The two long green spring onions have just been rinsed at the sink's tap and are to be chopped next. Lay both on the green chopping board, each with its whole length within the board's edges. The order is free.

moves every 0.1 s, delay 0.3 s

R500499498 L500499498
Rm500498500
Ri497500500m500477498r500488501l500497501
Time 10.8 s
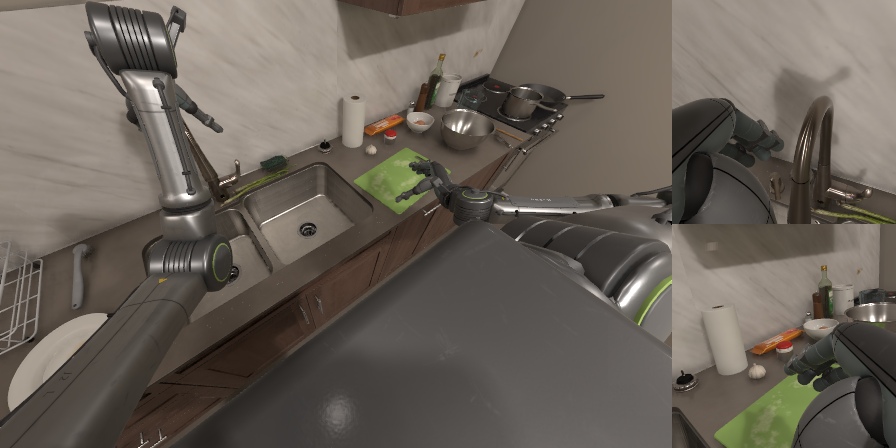C553 R557622387444567549545474586114t518487647i525624648m505625649r485625645l467623622e650571304 L414568376512588545597500475114t518513647i525376648m505376649r485375645l467377622e435591296

Ri495500500m500448482r500451492l502474508
Ri494500499m502436454r502430465l507437495
Rm503455450r503442437l509429462
Ri498502499m502481465r503474445l506455446
Rl501488458
Rm500499492l500500484
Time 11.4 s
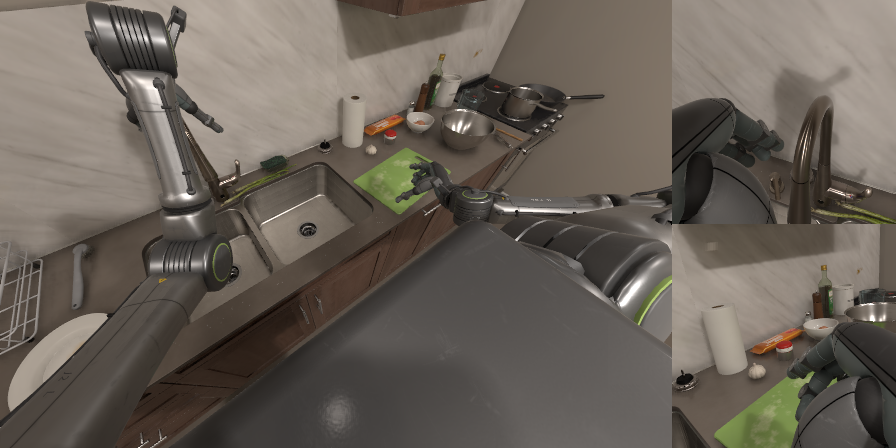C553 R557622386444567549545474586086t518487647i519621649m506561616r486561622l471573626e650571304 L414568376512589545597500475114t518513647i525376648m505376649r485375645l467377622e435590296

Ri499500500m500500494r500500498l500501493
R496498501501499500500t500503501i500496500l501501496 L497499497
R491498504501498500500t500507501i500493500 L493498497501499501500
R483497509501496499500t500510501i500491500 L487498495501498501500
R476497513502494498500t500511500i500490500 L482497495502497502500
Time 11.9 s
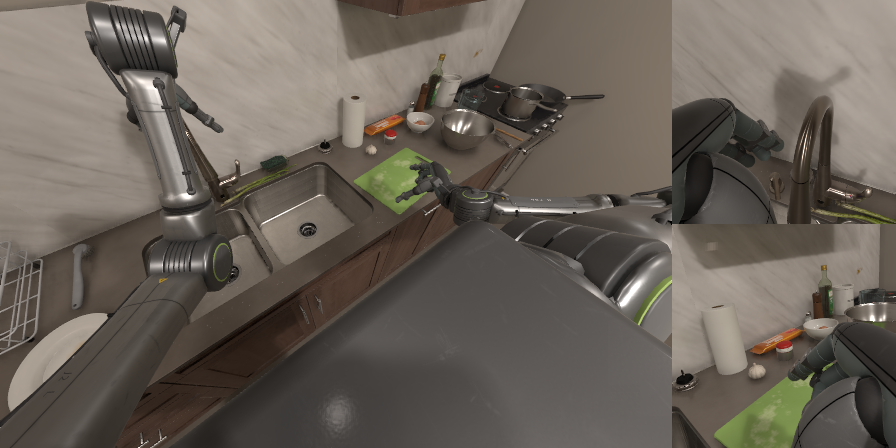C553 R557622386444567549545474586081t518487647i518620649m507552589r488548579l474546573e650571304 L414568376512588545597500475114t518513647i525376648m505376649r485375645l467377622e435590296

R467496518502492498500t500510500i500490500 L477496493502497502500
R459496523503491498500t500510500i500489498 L472496492502496503500
R451494526503490498500t500510500i500490492 L466495490502495503500
R445493527504490497500t500510495i500490486 L461494489503494504500
R442491526504489497500t500511488i501491483 L457493487503494504500
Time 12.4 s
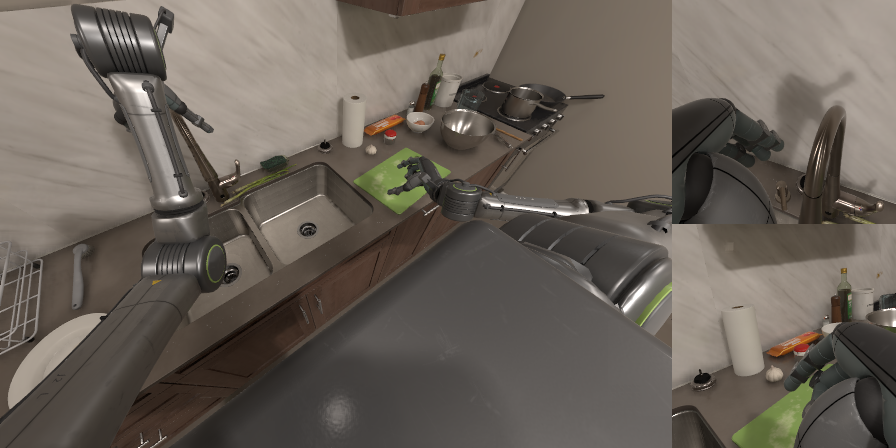C553 R548622392442567546537471588058t518502648i518604649m507552588r488548578l475546571e647581306 L407567375508588547598502479114t518513647i525376648m505376649r485375645l467377622e432591296

R440490524504489497500t500510484i501491489 L455493485503494505500
R440489523504489497500t501507486i502491495 L455492483503494505500
R439489522504489497500t501507491i501490499 L455492482503494505500
R439489521504489497500t501508496i501490500 L457491481503494505500
R439489519504489496500t501510498i501495500 L458491481503494505500
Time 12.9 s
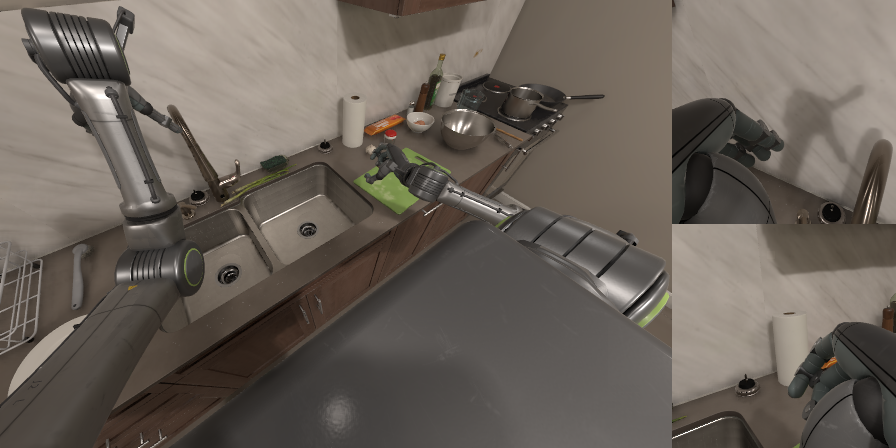C553 R525619404438567541522466591031t519520634i519587630m507552588r488548578l475546571e629607316 L390565371499586551599509487114t518513647i525376648m505376649r485375645l467377622e421592293

R438489518503490496500i501495500 L462491482503494505500
R438489518503490496500t501506500i501495500 L466491483503495505500
R438488517503490497500t500507500i500496500 L471493485502495504500
R438489516504490496500t500499500i500497499 L476494486502496504500
R438489515504490496500t500506497i501490496m500500497r500500497l500501498 L482495489501497503500
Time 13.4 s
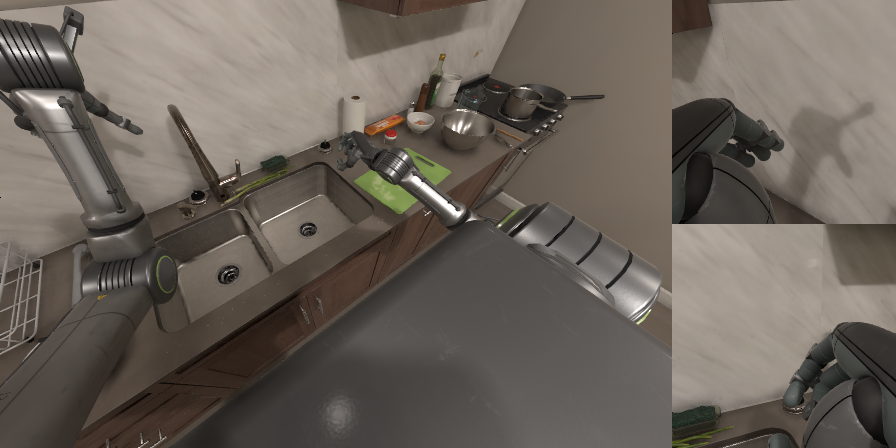C553 R499616413436569534506460592014t520532628i521576630m507551588r488548578l475546571e602625328 L372561364489583554599516496114t518513647i525376648m505376649r485375645l467377622e409594290

R438490515503490496500t500499500i500499500m500500501r500500501l501500500 L487495491501498502500
R437491515503490496500t500503501r500500501l500500501 L492496494
R437492515503490495500t501500500i500502500m500501502l500500501 L496498496
R437493515503490494500t500502500i499502500
R437495514503490493500i500501500
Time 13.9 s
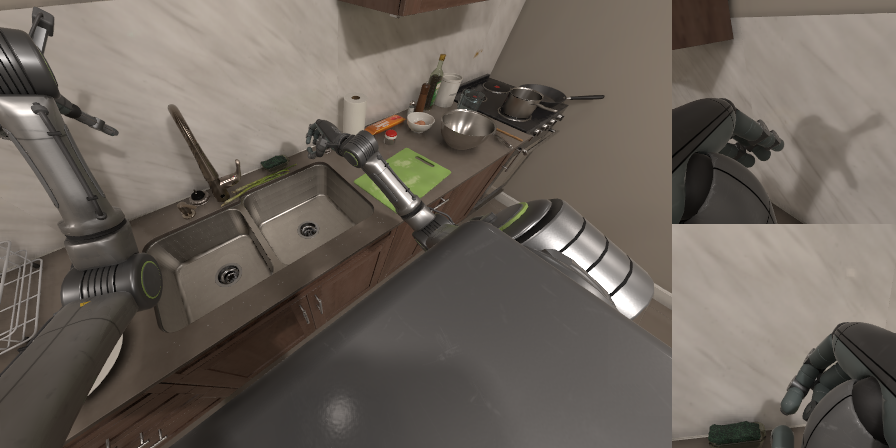C553 R473612420436571527489456589005t520537627i522569629m507551587r488548578l475547570e572631338 L363559360482582555598521501114t518513647i525376648m505376649r485375645l467377622e403595287

R436497514503490493500
R436500514503490492500
R436504515502490490500
R437508515502490488500
R441514515502490487500
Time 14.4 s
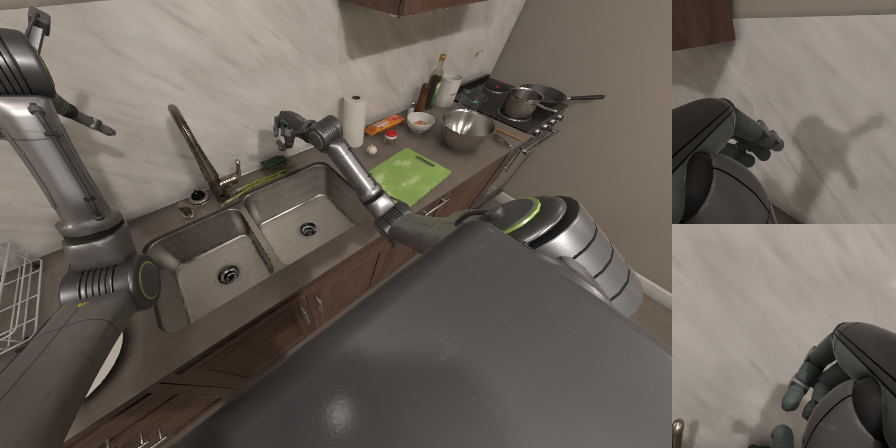C553 R446610427439576520472455584005t520539628i522572629m507552588r488548579l474547571e544628346 L363559360482582555598521501114t518513647i525376648m505376649r485375645l467377622e403594286

R446521514502490486500
R456525513501492488500
R466526510501495491500
R478523508
R486519505
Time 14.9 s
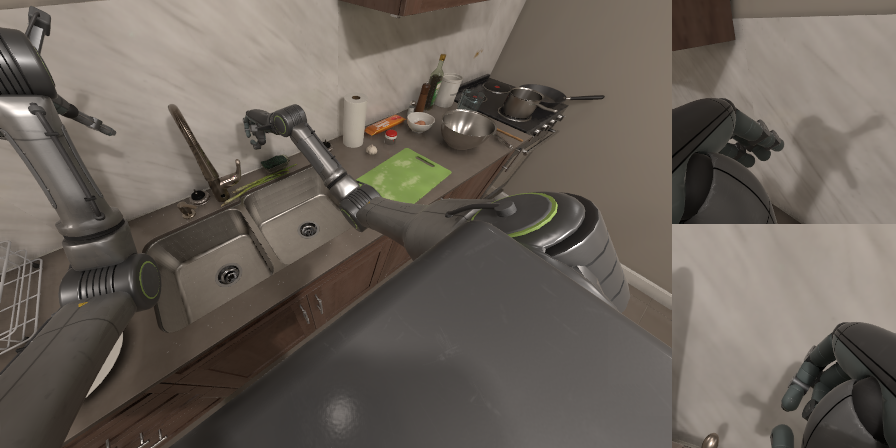C553 R421616434451586513451460577005t520539628i522572629m507552588r488548579l474547571e519616352 L363559360482582555598521501114t518513647i525376648m505376649r485375645l467377622e403594286

R493512503
hold
R500501500
R501500499500500500500
hold
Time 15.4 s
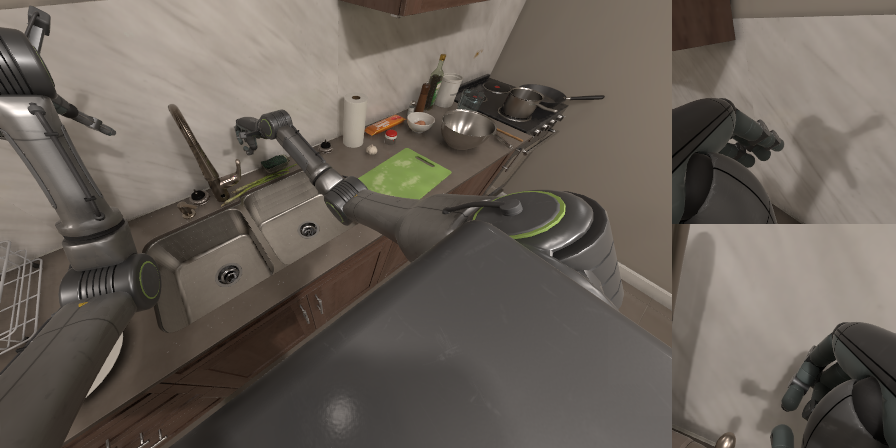C553 R412625437455589512446463575005t520539628i522572629m507552588r488548579l474547571e509610352 L363559359482582555598521501114t518513647i525376648m505376649r485375645l467377622e403594286

hold
hold
hold
R501498498 L500498497
R501497497 L500497496
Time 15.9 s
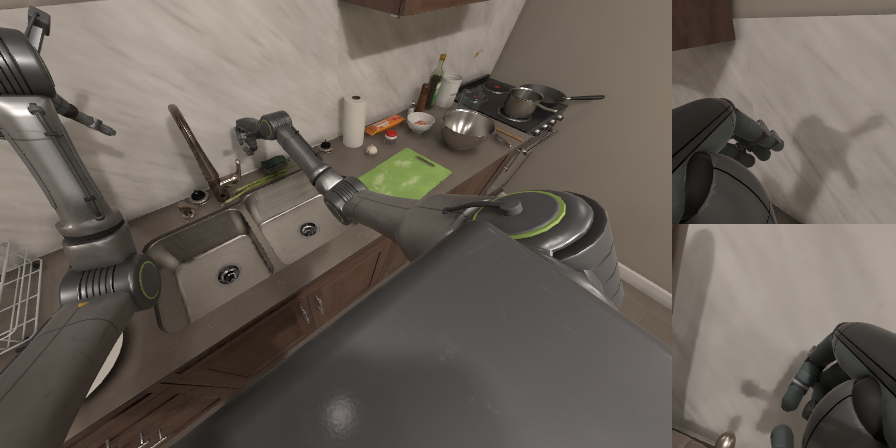C553 R412625437455589512446463576005t520539628i522572629m507552588r488548579l474547571e509609352 L363559359482582555598521501114t518513647i525376648m505376649r485375645l467377622e403594286

hold
hold
hold
hold
R500500498 L500501498
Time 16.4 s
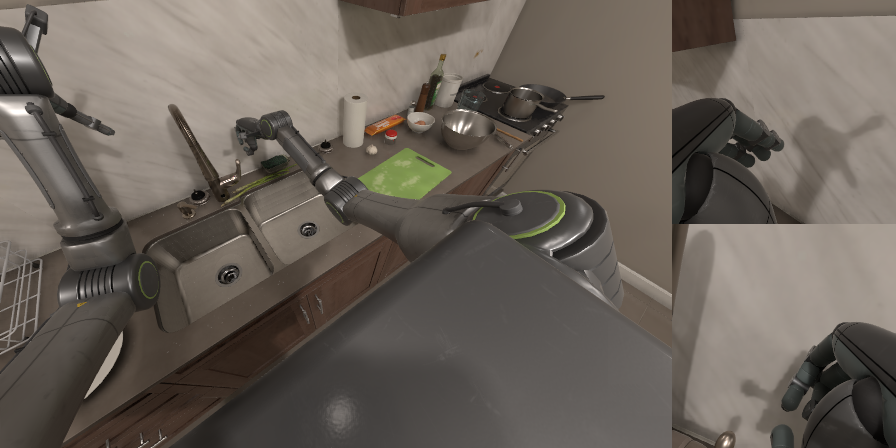C553 R412625437455589512446463576005t520539628i522572629m507552588r488548579l474547571e509610352 L363558359482582555598521501114t518513647i525376648m505376649r485375645l467377622e403594286

R500505498e497502502 L500506498e500507500
R500512498e497510502 L500513498e500514500
R500521498e497518502 L500521499e500522500
R500527499e497522501 L500528499e501528499
R500530499e497524501 L500531499e502530499
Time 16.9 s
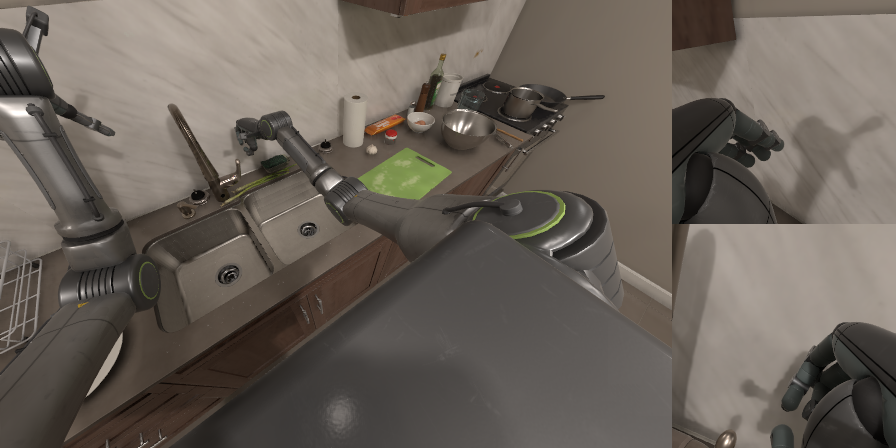C553 R412625437455589512446463576005t520539628i522572629m507552588r488548579l474547571e509609352 L363559359482582555598521501114t518513647i525376648m505376649r485375645l467377622e403594286

R500528499e497524501 L501529498e501529499
R501527498e497524501 L501527498e501528500
R501524498e497523501 L501525498e500526500
R501524498e497522501 L500525498e499525500
R500524498e497522501 L500524498e499525500
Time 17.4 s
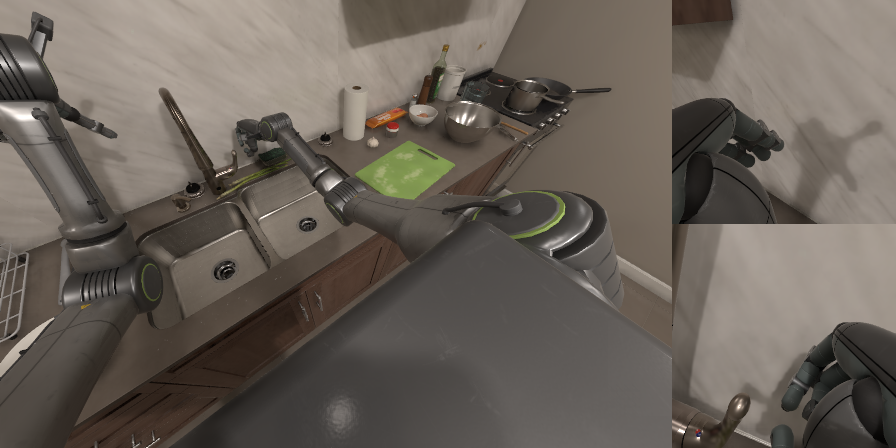C553 R412627437455589512446463576005t520539628i522572629m507552588r488548579l474547571e509609352 L363560359482582555598521501114t518513647i525376648m505376649r485375645l467377622e404595286

R500524498e497522501 L500525498e499525500
R500524498e497522502 L500524498e499525500
R500524499e497522502 L500524498e499525500
R500523499e497522502 L500523498e499525500
R500523499e497522502 L500524499e499525500
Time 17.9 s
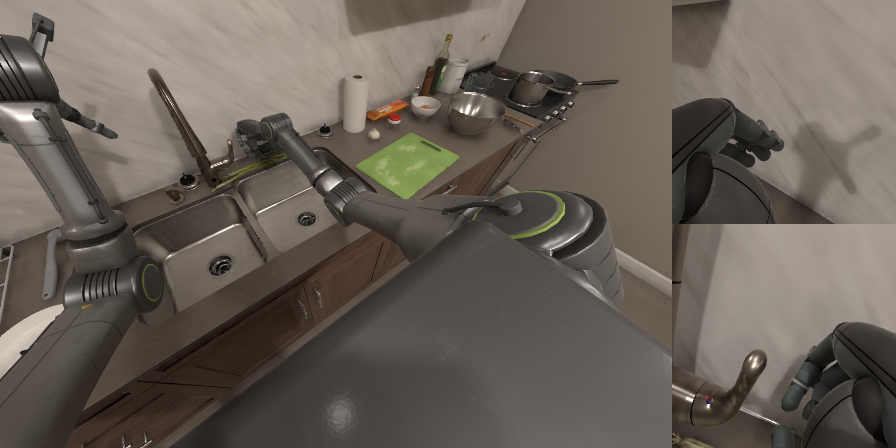C553 R412627437455589512446463576005t520539628i522572629m507552588r488548579l474547571e509609352 L363560359482582555598521501114t518513647i525376648m505376649r485375645l467377622e404595286

R500522498e497522502 L500523499e499524501
R500519498e497521502 L500520499e497521502
R501512498e497515503 L500513498e497515502
hold
hold
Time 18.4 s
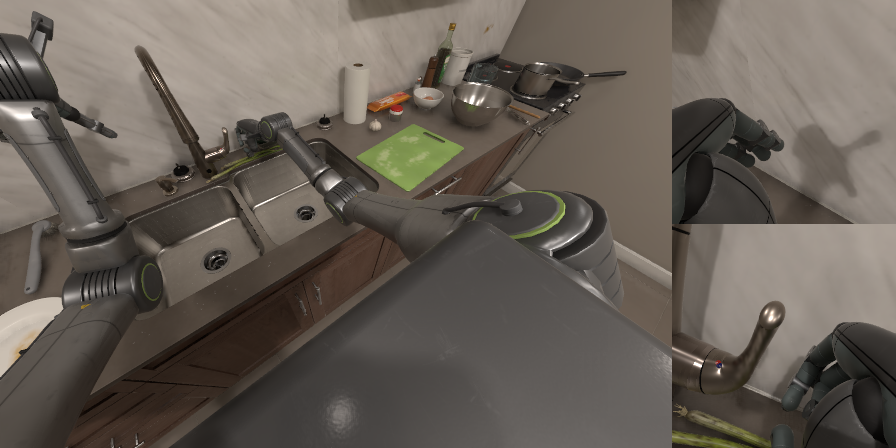C553 R412626437455589512446463576005t520539628i522572629m507552588r488548579l474547571e509609352 L363560359482582555598521501114t518513647i525376648m505376649r485375645l467377622e404595286

R500499498
hold
hold
L500500499500499500500
hold
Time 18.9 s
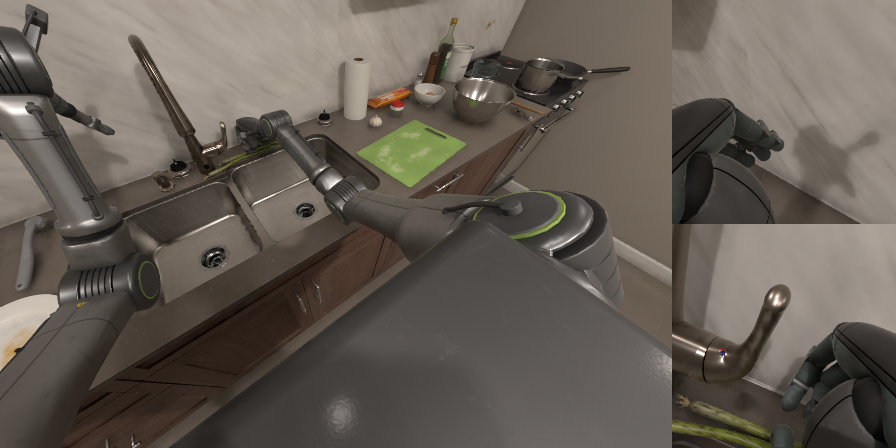C553 R412625437455589512446463576005t520539628i522572629m507552588r488548579l474547571e509609353 L363558359482581555598521501114t518513647i525376648m505376649r485375645l467377622e403594287

R500500498
R499502498
R499505498 L500499498
R498506498
R498506499
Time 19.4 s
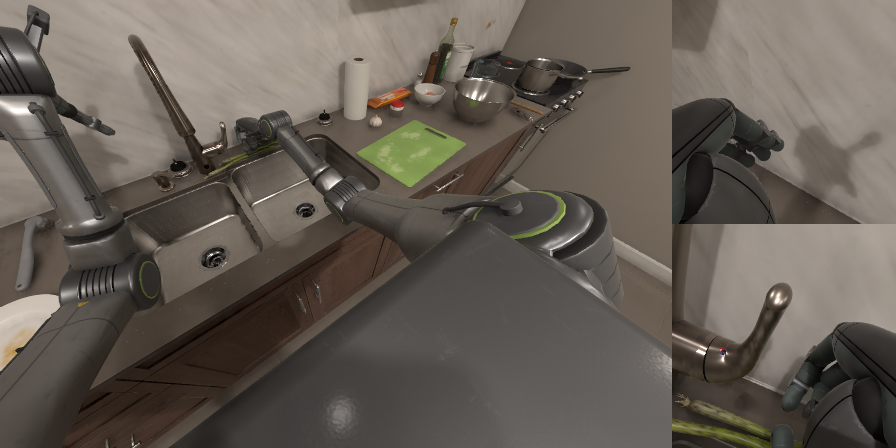C553 R412625437455589512446463576005t520539628i522572629m507552588r488548579l474547571e509609353 L363559359482582555598521502114t518513647i525376648m505376649r485375645l467377622e403594287

R498506499
R499505499
R499505498
R499505498
R499506498
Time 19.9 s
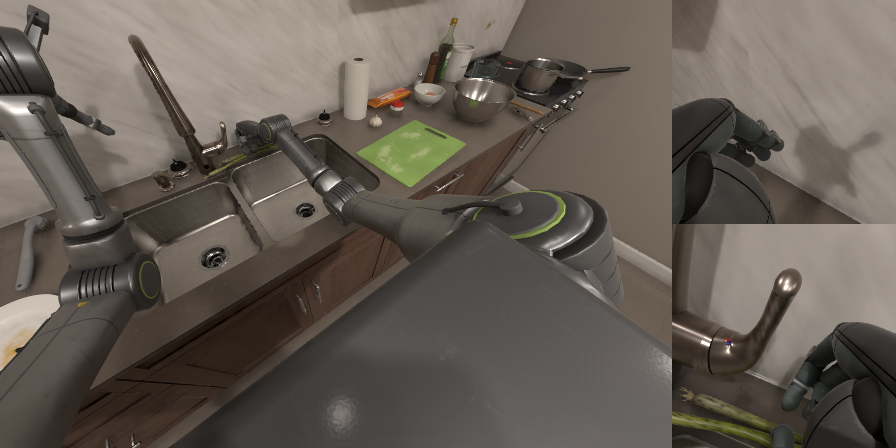C553 R411628437455589512446463576005t520539628i522572629m507552588r488548579l474547571e508610352 L363559359482582555598521502114t518513647i525376648m505376649r485375645l467377622e403594287

R498506498
R498505498
R498505498
R499505498
R499506498
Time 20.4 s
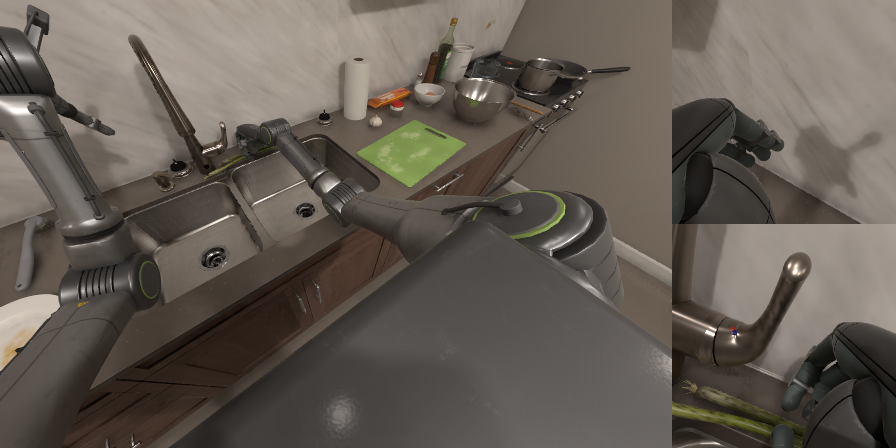C553 R410631437455589512446463576005t520539628i522572629m507552588r488548579l474547571e508610351 L363559359482582555598521502114t518513647i525376648m505376649r485375645l467377622e403594287

R499506498
R499505499501499500500
R499505499
R499505498
R500505498500500500500
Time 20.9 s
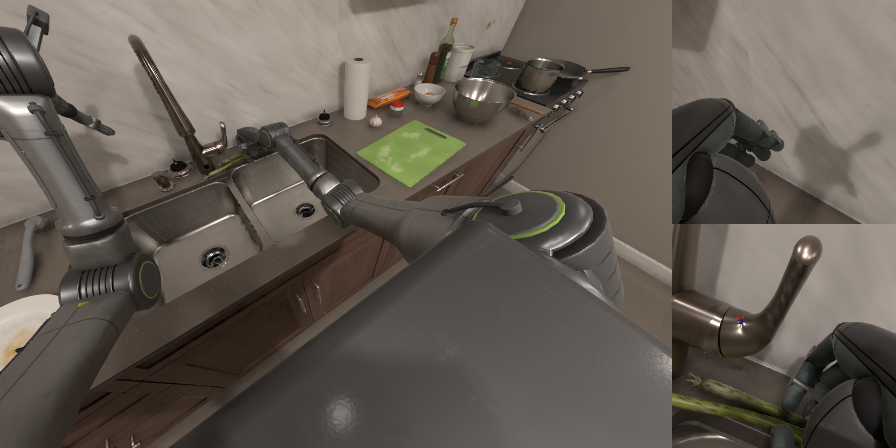C553 R410634437455589512446463576005t520539628i522572629m507552588r488548579l474547571e507611351 L363559359482582555598521502114t518513647i525376648m505376649r485375645l467377622e403594287

R500505498
R500505499
R500505498
R500505498
R501506498
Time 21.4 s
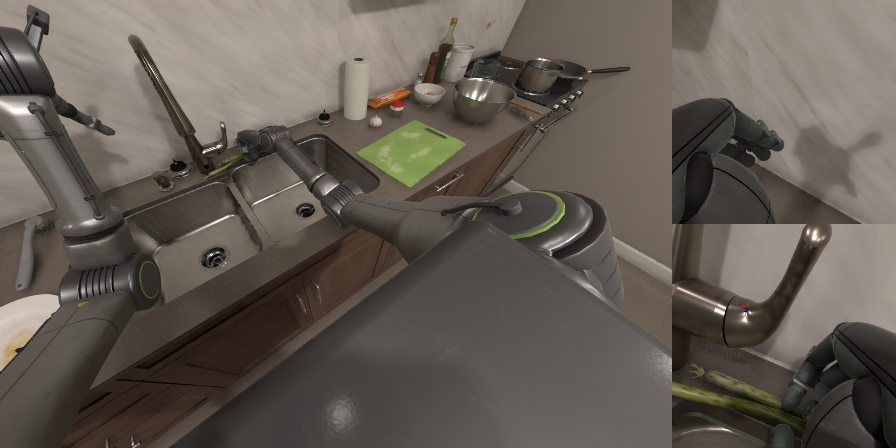C553 R409637437455589512446462575005t520539628i522572629m507552588r488548579l474547571e507611350 L363559359482582555598521502114t518513647i525376648m505376649r485375645l467377622e403594287

R501507498
R501497498
Ri499499501
R501497499
hold
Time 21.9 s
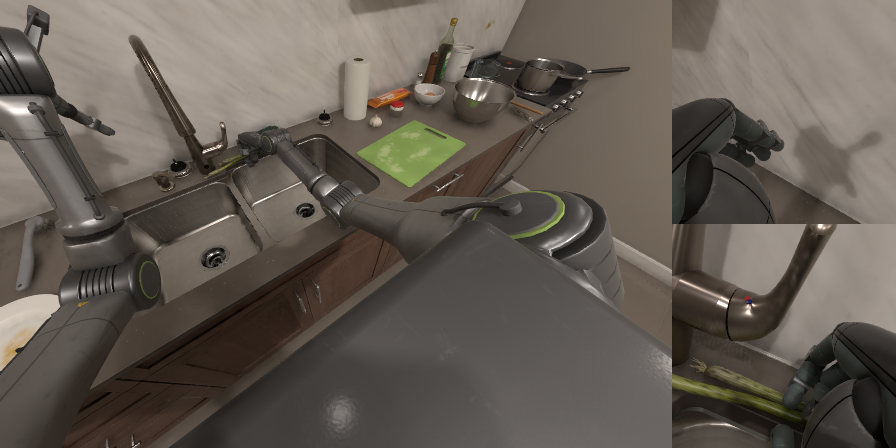C553 R409638438455588512446462575006t520539628i522573629m507552588r488548579l474547571e506611350 L363559359482582555598521502114t518513647i525376648m505376649r485375645l467377622e403594287

hold
hold
R501500498
Rt500501500i500497500
Rt500505500i501494500
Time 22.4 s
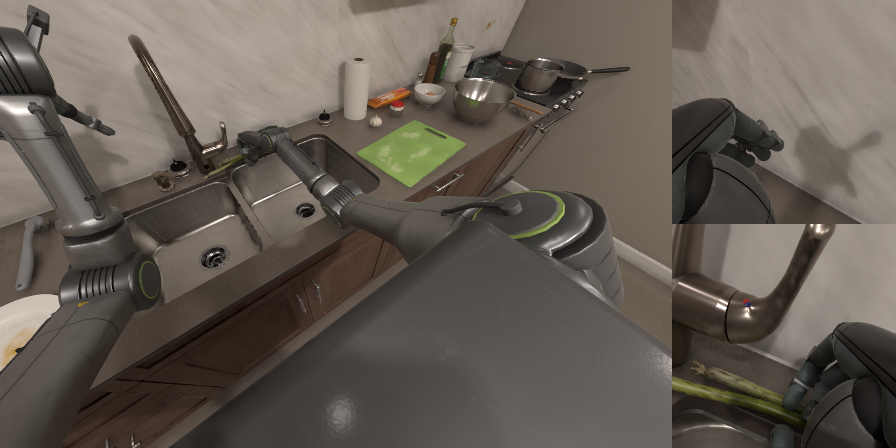C553 R409638437455589512446462575006t520539628i521573630m507552588r488548579l474547571e507611350 L363559359482582555598521502114t518513647i525376648m505376649r485375645l467377622e403594287

hold
Ri500499499
Rt500503500
hold
Rt500498500
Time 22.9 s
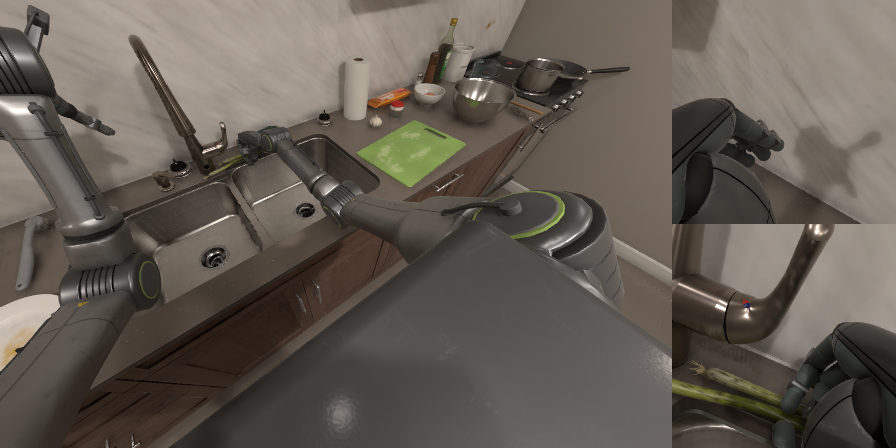C553 R409637437455589512446462575000t521543628i522569630m507552588r488548579l474547571e507611350 L363559359482582555598521502114t518513647i525376648m505376649r485375645l467377622e403594287

Rt500501499i500497500m500500499r500500499l501500499
Rt501503498i501495499m500500496r500500496l501500497
Rt501505498i501494498
Rt501505498i501495498m500500496r500500496l501500497
Rt501505498i501496499m500500496r500500497l501501497
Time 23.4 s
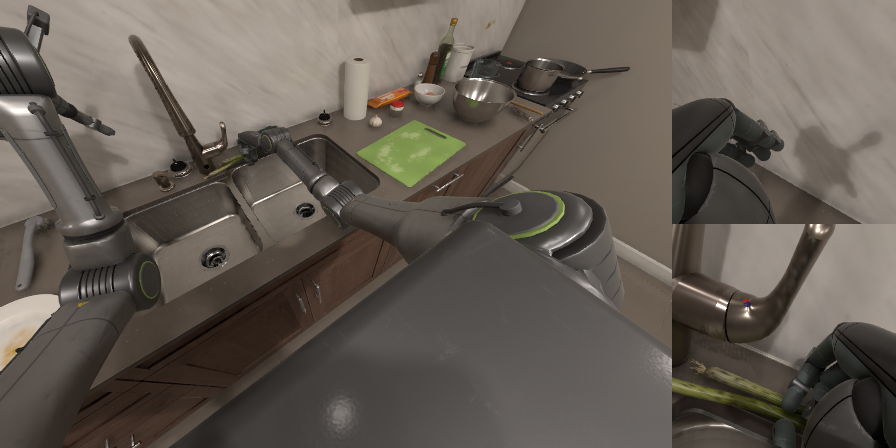C553 R409638437455589512446462575000t520544628i522570629m507552588r488548578l475547570e507611350 L363559359482582555598521502114t518513647i525376648m505376649r485375645l467377622e403594287

Rm500500496r500500497
R500496499m500500496r500501497l500500497
R500491498t500505498i500496499m500500496r500501497l500500497
R504483495502502501500r500501497
R508475491504504502500t500503499i500497499m500500497r500501497l500501497
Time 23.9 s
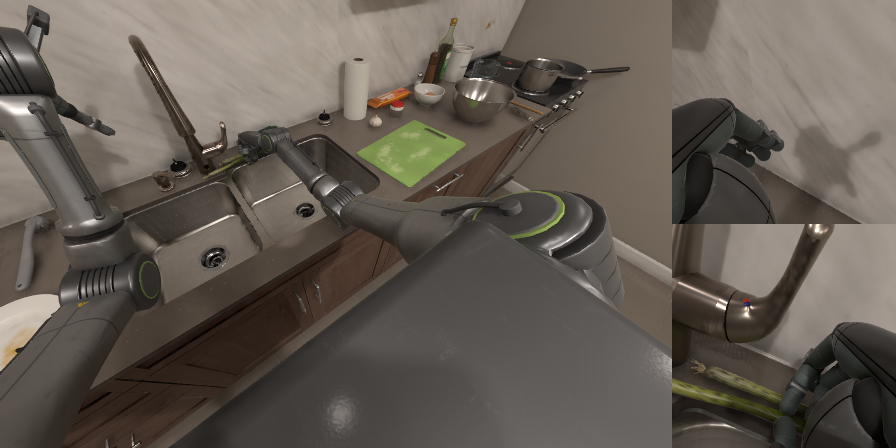C553 R409638437455589512446462575000t521546627i523567628m507552581r488548572l475548566e507611350 L363559359482582555598521502114t518513647i525376648m505376649r485375645l467377622e403594287

R513467487505506503500t500501500i500498499m500501498r499501498l500501499
R516460484507508504500t500502500i500497499m500501500r499502499
R518455483508509505500
R519453482509510505500t501504498i501496498m501500500l500501500
R518455483508509505500t501505498i501495498m500500499r500501499l500501499
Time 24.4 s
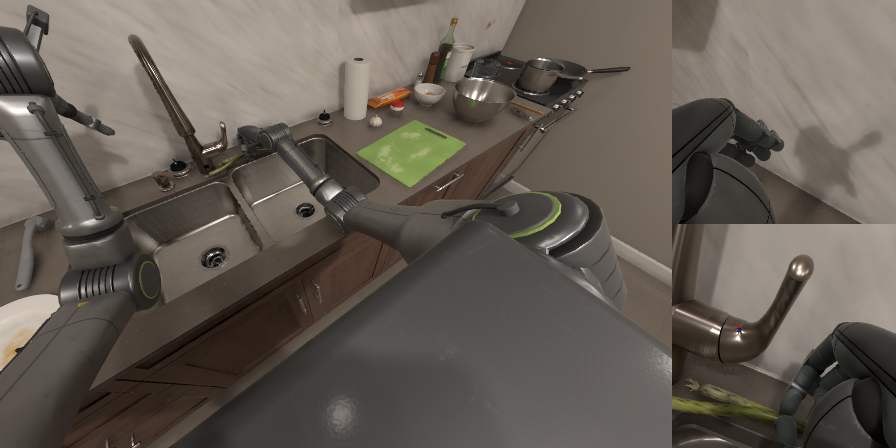C553 R412629435454587518450458576000t521546627i522567630m508553576r488549568l474549562e509615348 L363559359482582555598521502114t518513647i525376648m505376649r485375645l467377622e403594287

R516460484507508504500i501494497
R500500499500500500500t501505498m500500499r500501499
hold
Rt500506498r500500499l500500499
hold
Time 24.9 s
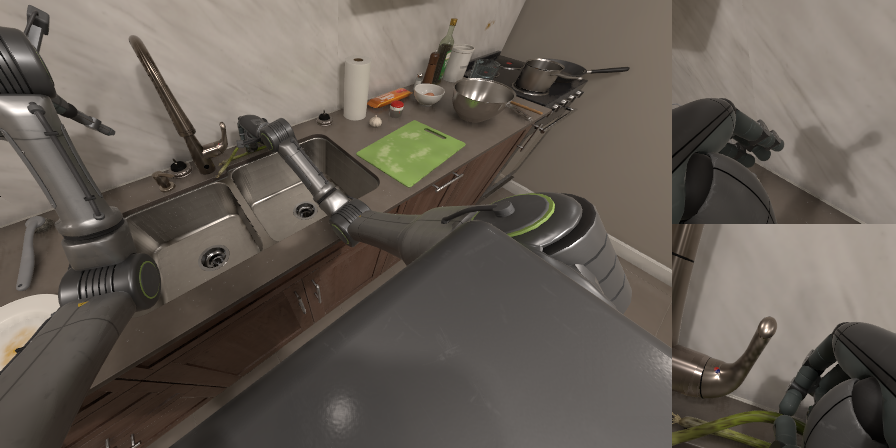C553 R417617431452583529460449576000t521547627i522566630m508553576r488551567l474550561e512622344 L363558359482582555598521502114t518513647i525376648m505376649r485375645l467377622e403594287

Ri501494497m500501499
Rt501505497
Rt501503498i501496498
Rt501502499i501497498m500499502r500500501l501499502
Rm500499503r500499503
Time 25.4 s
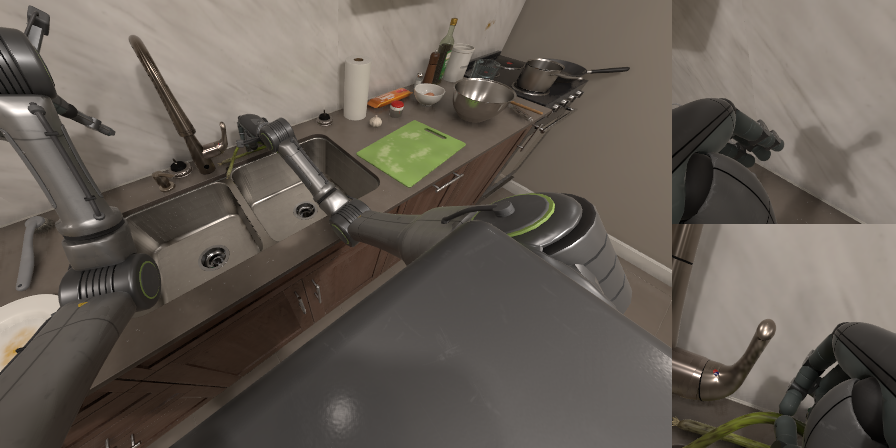C553 R418616431452582530460449576000t520547628i522566630m508554575r488551567l474550560e512622343 L363559359482582555598521502114t518513647i525376648m505376649r485375645l467377622e403594287

Rm500499504l501499503
Rr500499502
hold
Rr500500501
hold
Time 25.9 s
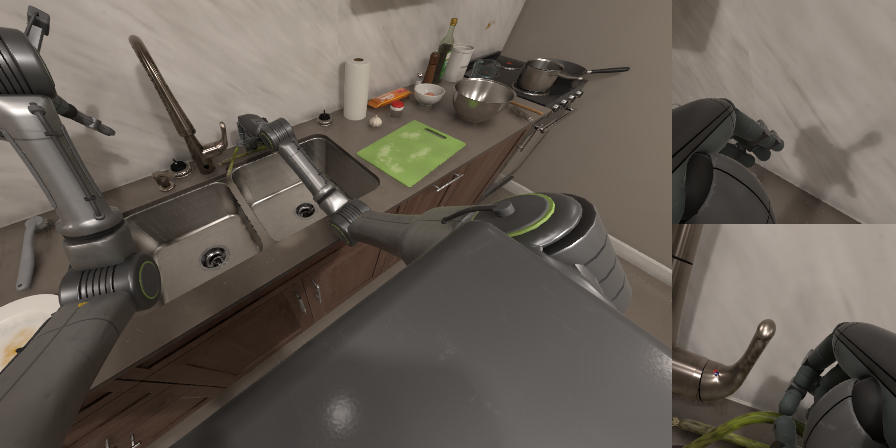C553 R418616431452582530460449576000t521547628i522567630m508553578r488550569l474548563e512622344 L363559359482582555598521502114t518513647i525376648m505376649r485375645l467377622e403594287

Rm500500501
hold
hold
hold
hold
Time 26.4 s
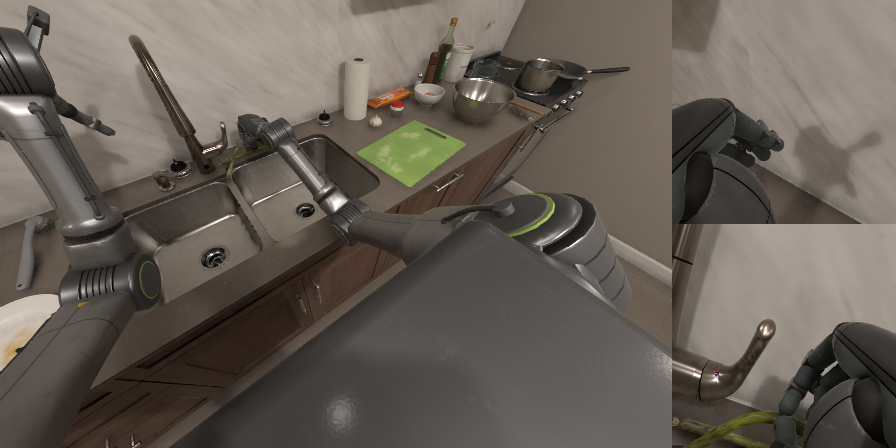C553 R418616431452582530460449576000t521547628i522567630m508553579r488550570l474548564e512622344 L363559359482582555598521502114t518513647i525376648m505376649r485375645l467377622e403594287

hold
hold
hold
hold
hold
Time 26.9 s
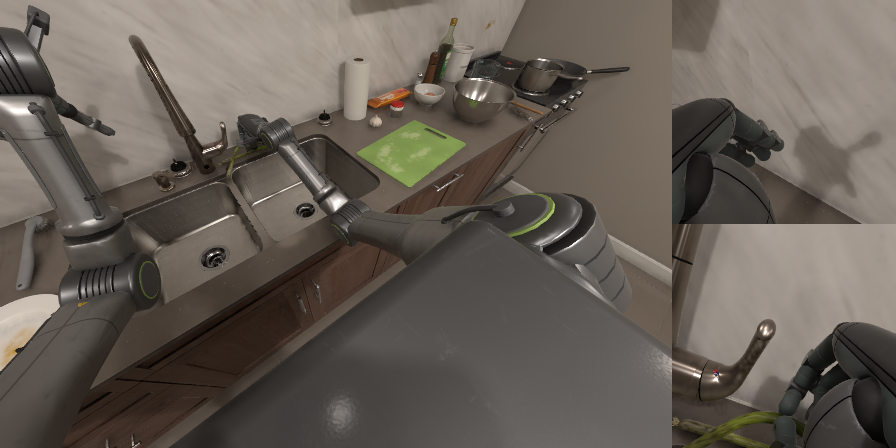C553 R418616431452582530460449576000t521547628i522567630m508553580r488550570l474548564e512622344 L363559359482582555598521502114t518513647i525376648m505376649r485375645l467377622e403594287

hold
hold
hold
hold
hold
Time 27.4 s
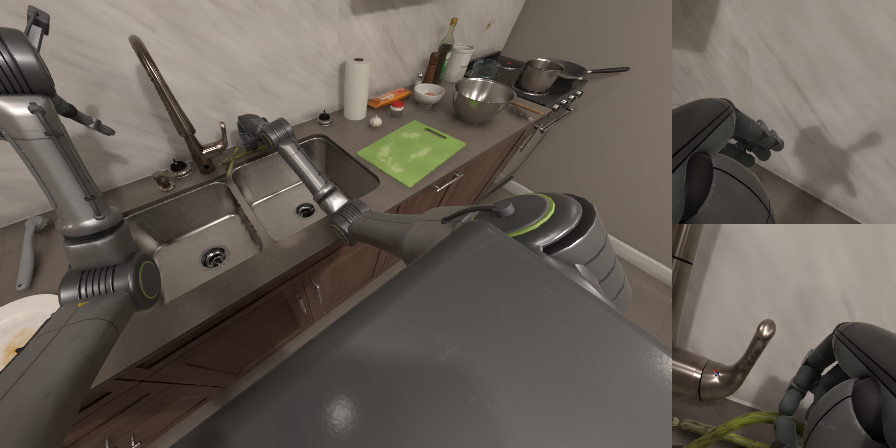C553 R418616431452582530460449576000t521547628i522567630m508553580r488550570l474548564e512622344 L363559359482582555598521502114t518513647i525376648m505376649r485375645l467377622e403594287

hold
R501499499
R504494502
R507488505
R512479510
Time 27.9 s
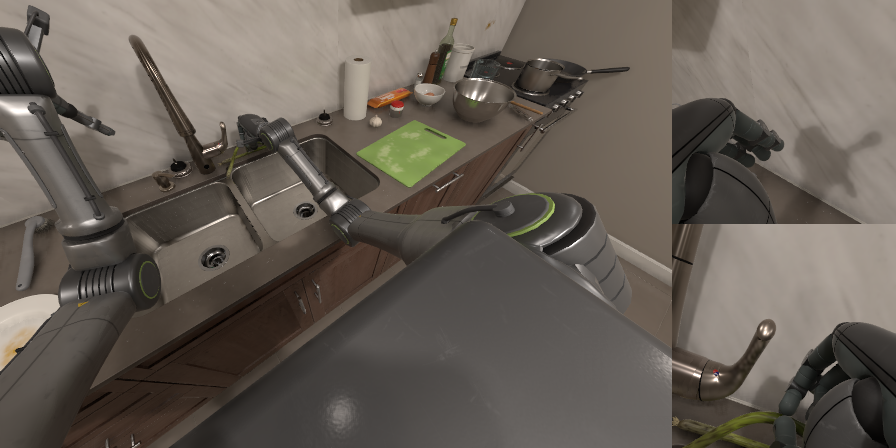C553 R418616431452582530460449576000t521547628i522567630m508553580r488550570l474548564e512622344 L363559359482582555598521502114t518513647i525376648m505376649r485375645l467377622e403594287

R518472514
R525465518498499501500
R533461522496499503500
R542460524496499505500
R550462523496500506500
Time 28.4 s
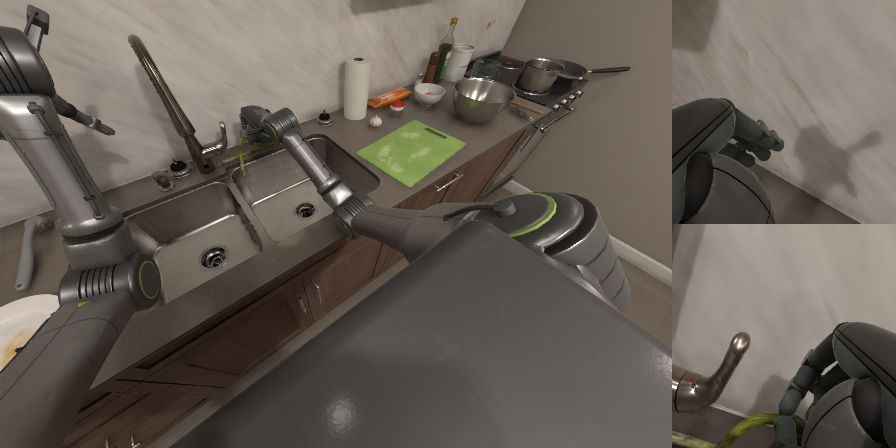C553 R422609435452582530460449576000t521547628i522567630m508553580r488550570l474548564e515619347 L363559359482582555598521502114t518513647i525376648m505376649r485375645l467377622e403594287

R557468519497500506500
R561473515498501506500
R563478512499502506500
R564482509500502505500t500503498i500496498
R565486506500503505500t500504498m500500499r500500499
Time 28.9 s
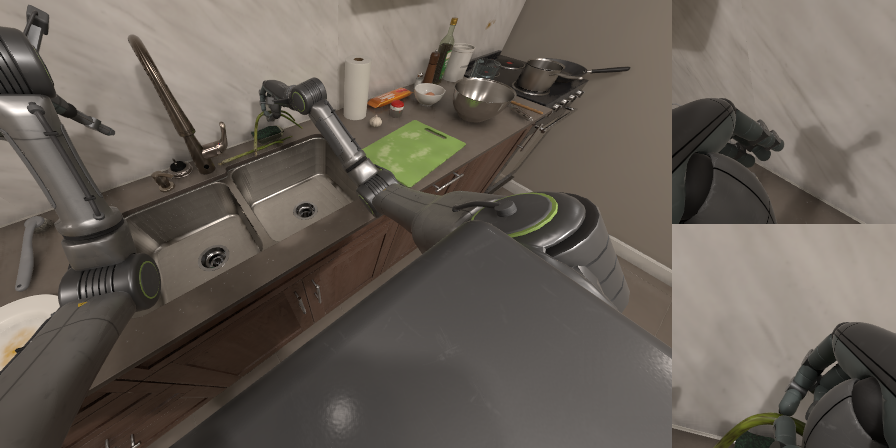C553 R441594444446580525463450579000t521547628i522567630m508553580r488550570l474548564e531610360 L363559359482582555598521502114t518513647i525376648m505376649r485375645l467377622e403594286

R566488504500503504500t500503498
R567491502500503503500t501504499l500500499
R567493501500503502500t501504498i501495497m500500498r500501499
R567495499500503502500t501505498m500500497r500501498l500501498
R567496498500504502500r499501498
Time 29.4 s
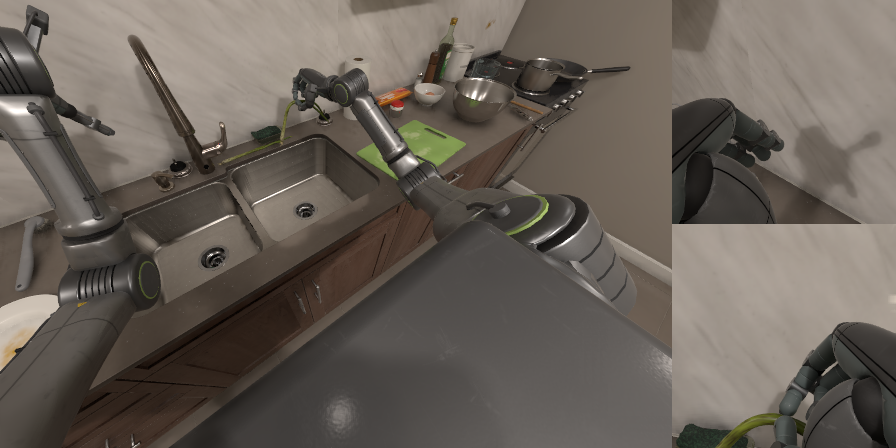C553 R469588448441576527470448580000t520547628i522567630m508553579r488550570l474548564e559607363 L363559359482582555598521502114t518513647i525376648m505376649r485375645l467377622e403594286

R567498497500504501500t501504498i501496498
R567499497499505499500i501495498
R567500496499505498500i501496498
R567502496498505498500t500503499m500500502r500499501l501500501
R566504495498505497500r500499502l501499502
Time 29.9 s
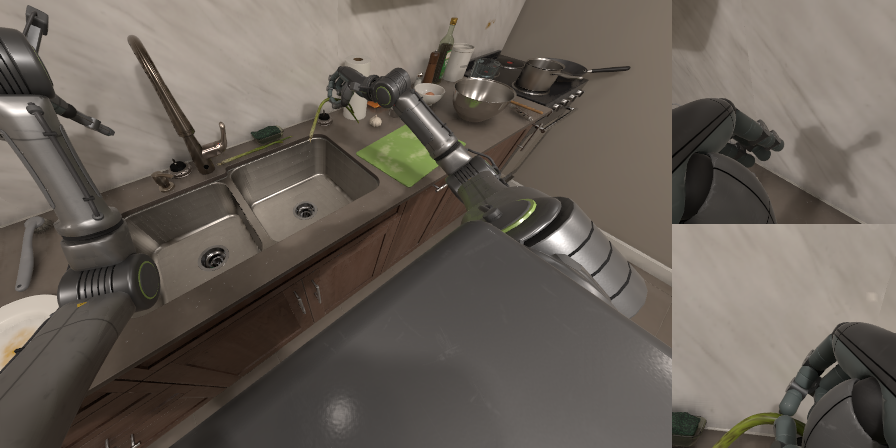C553 R498586448441575531476447582000t521547628i522567630m508553576r488551568l474549562e590599359 L362559359482582555598521502114t518513647i525376648m505376649r485375645l467377622e402594286

R566505494497505496500m500500503
R565507494497505494500
R564509493496505493500r500500501
R564513493496506492500
R563516492495507491500l501500501
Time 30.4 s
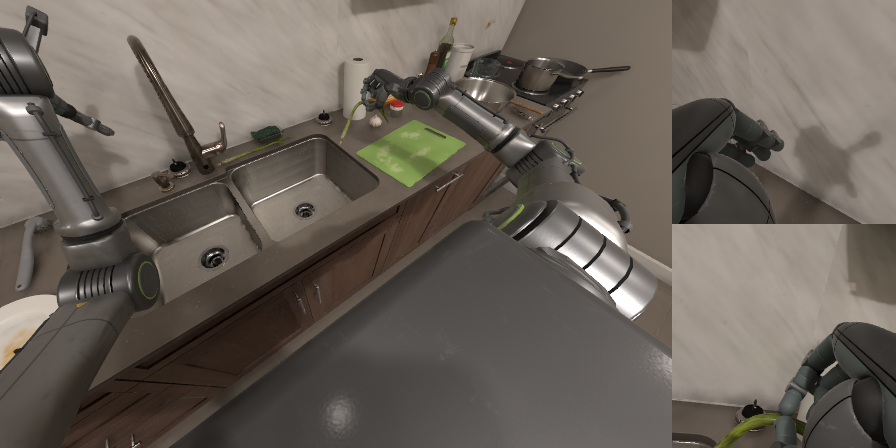C553 R526588447447578533481451585000t520547628i522566630m508553578r488550570l474548563e617581349 L362559359482582555598521502114t518513647i525376648m505376649r485375645l467377622e402594286

R561520491494507489500
R558524491493507488500
R552532491493506488500t501504498r500500499l500500499
R546541492494506488500i501495497m500500499r500500498
R537548494496504492500t501505497m500500497r500501497l500501498
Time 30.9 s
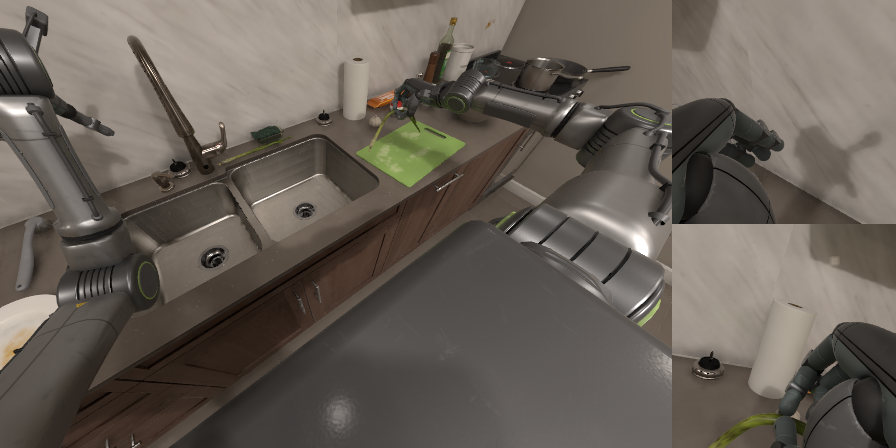C553 R554596445460586532483459590000t520547628i522566630m508553579r488550571l475548564e633558338 L362559359482582555598521502114t518513647i525376648m505376649r485375645l467377622e402594286

R529552497l500501498
R522549498499501498500t500504498i500496498m500501498r500501498
R516544499t500503499m499500500r500500501l501500500
R511537499r500500501
R508532499t501504498i501495497
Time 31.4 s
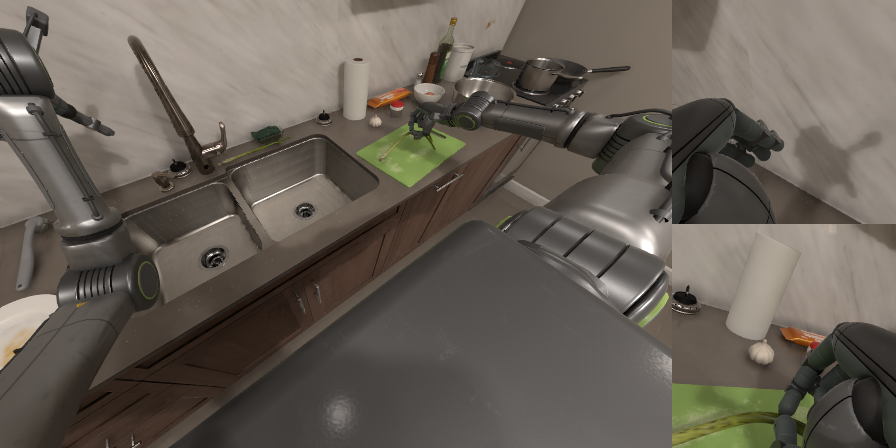C553 R572615443472592528484467593000t521547628i522566630m508553576r488551568l474549562e637557333 L362559359482582555598521502114t518513647i525376648m505376649r485375645l467377622e402594286

R506525499r500500499
R505519498t501503499i501496498
R503511498m500500501r500500501l500500501
R501504498m500500502
Rr500499502l501499502
